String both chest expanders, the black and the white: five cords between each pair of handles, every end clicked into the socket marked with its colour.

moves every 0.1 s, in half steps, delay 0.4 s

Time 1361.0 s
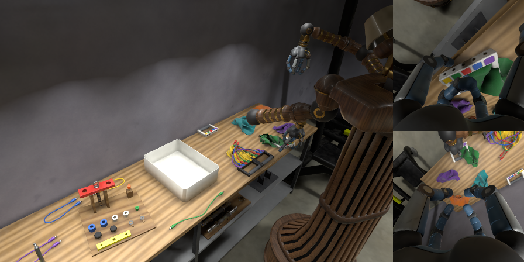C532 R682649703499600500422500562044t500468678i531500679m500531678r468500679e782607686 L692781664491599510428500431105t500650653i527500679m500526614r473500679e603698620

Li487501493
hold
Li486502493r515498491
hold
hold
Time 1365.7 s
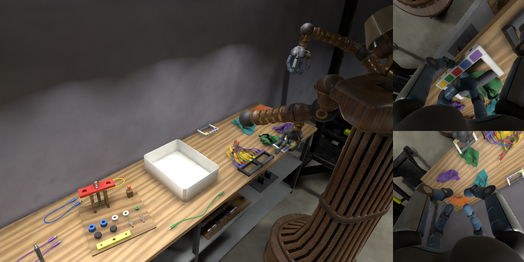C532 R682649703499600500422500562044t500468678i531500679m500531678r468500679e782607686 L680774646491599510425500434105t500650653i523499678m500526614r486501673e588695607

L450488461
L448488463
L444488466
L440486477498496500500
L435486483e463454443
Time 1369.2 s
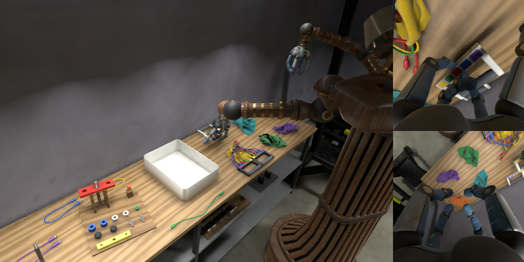C532 R682649703500600500422500562044t500468678i531500679m500531678r468500679e782607686 L554769664491599509429500430105t500650653i523499678m500526614r486501673e557657562

hold
hold
hold
L504494497
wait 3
B501503500
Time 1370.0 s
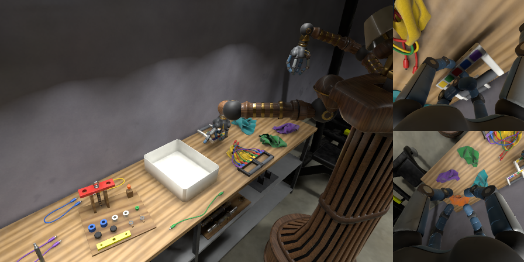C532 R682649703500600500422500562044t500468678i531500679m500531678r468500679e782607686 L554769664490599509429499430105t500650653i523499678m500526614r486501673e557657561

B505512500
B511525500
B515536500
B518543500
B519545501
B518542501
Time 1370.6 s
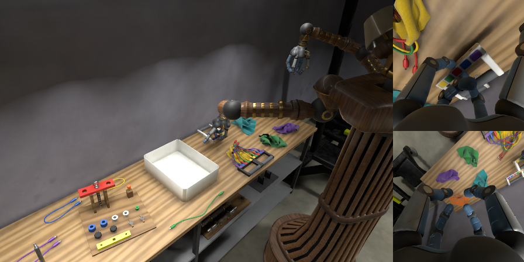C532 R681649703499600500422499562044t500468678i531500679m500531678r468500679e779607687 L553768664490599509429499430105t500650653i523499678m500526614r486501673e554656561

L508492497 B515534500
B510523500
B504511500
hold
hold
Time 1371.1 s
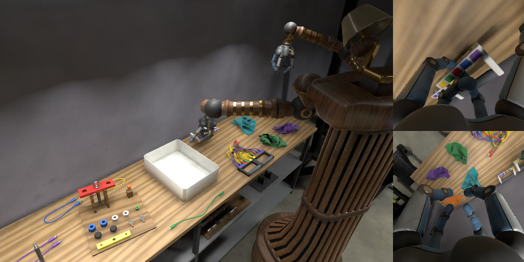C532 R651650706500600500421500562044t500468678i531500679m500531678r468500679e751607690 L524770667491599509429500430105t500650653i523499678m500526614r486501673e526656565

hold
hold
hold
hold
hold
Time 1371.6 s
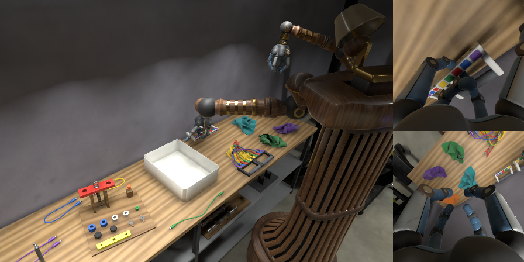C532 R650649707499600500422500562044t500468678i531500679m500531678r468500679e750607690 L522768667490599509429499430105t500650653i523499678m500526614r486501673e523656565

hold
hold
L498504500
L492514503
L489524508
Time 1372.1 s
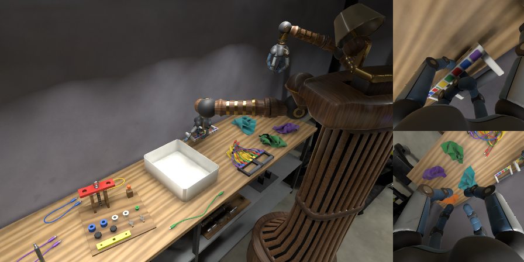C532 R648649707500600500421500562044t500468678i531500679m500531678r468500679e748607690 L520769667491599509429500430105t500650653i523499678m500526614r486501673e523656565

L485526510
L487526508
L490524503
L496518501
L500512500
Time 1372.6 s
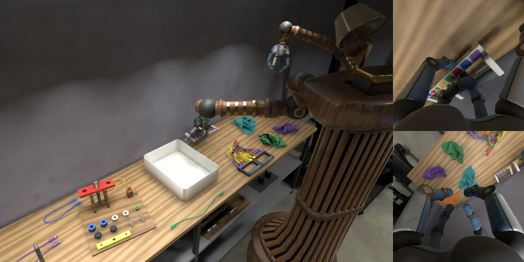C532 R648649707500600500421500562044t500468678i531500679m500531678r468500679e748607690 L519772668491599509429500430105t500650653i523499678m500526614r486501673e524659566

L502510500
L502510500
hold
hold
hold
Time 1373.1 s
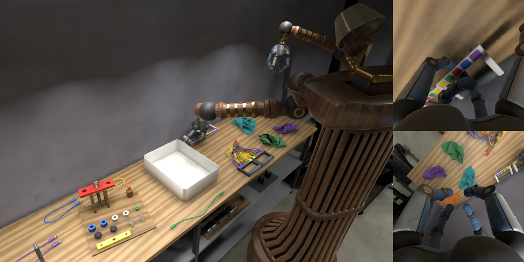C532 R648649707499600500421500562044t500468678i531500679m500531678r468500679e748607690 L516779670491599509429499430105t500650653i523499678m500526614r486501673e525664569

hold
hold
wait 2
L500496498
Le501498510
hold
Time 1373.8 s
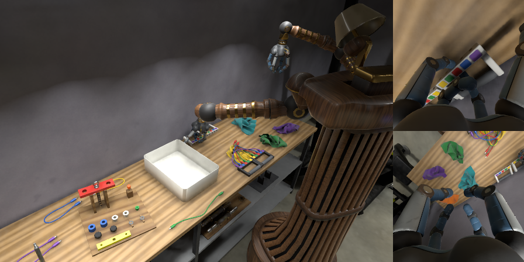C532 R648649707500600500421500562044t500468678i531500679m500531678r468500679e748607690 L516781670490599509429499430105t500650653i523499678m500526614r486501673e525665569

hold
hold
Li508500500r492500500
hold
Li508501500r492499500
Li506501501r492499499
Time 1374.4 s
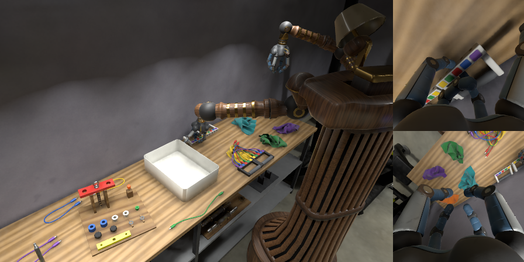C532 R648649707500600500421500562044t500468678i531500679m500531678r468500679e748607690 L516781670490599509429499430105t500650653i523499678m500526614r486501673e525664569

Li501500501r489500504
Li499500501r492500505
Lr498500503
Lr500500503
hold
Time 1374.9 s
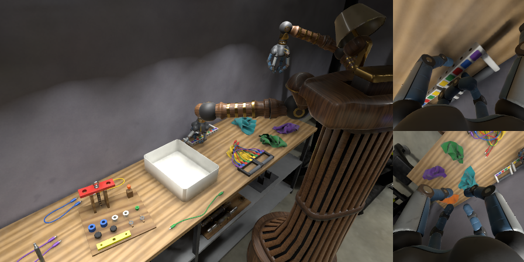C532 R648649707499600500421500562044t500468678i531500679m500531678r468500679e748607690 L516781670490599509429499430105t500650653i531500678m500526614r476500672e525664569

hold
L496498503
L491498507
L491498509
L491496509
L491496509
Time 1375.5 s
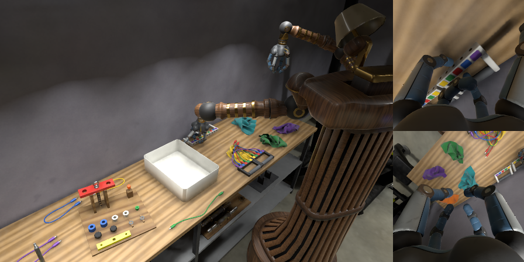C532 R648649707500600500421500562044t500468678i531500679m500531678r468500679e748607690 L516781670490599509429499430105t500650653i530500679m500526614r470500678e525664569

L493498507i499500499
L496498503
L500496500i498500499
hold
Li497500499
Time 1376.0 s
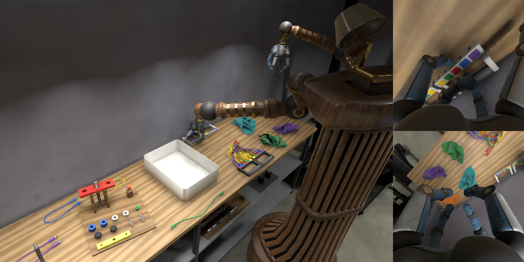C532 R648649707500600500421500562044t500468678i531500679m500531678r468500679e748607690 L513781673491599509429500430105t500650653i530500679m500526614r470500678e526665572

Li496500499
L505492495i495500499
L509486491
L509474493
L507464495i499501500
L507458493i502500501e495478497
L511456490i503500501e495474495
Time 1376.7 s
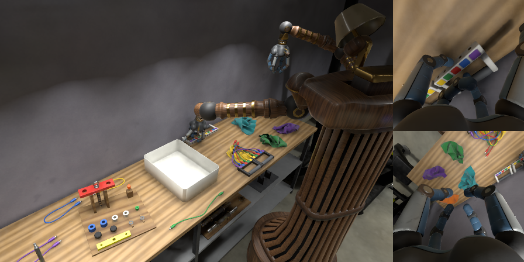C532 R648649707500600500421500562044t500468678i531500679m500531678r468500679e748607690 L513780673490599509429499430105t500650653i529500679m500526614r470500678e526665572

L514452486i503500501e494474489
L519454481i502500500e494474487
L516464484e496482488
L513476490e498486500
L507488495e500498502
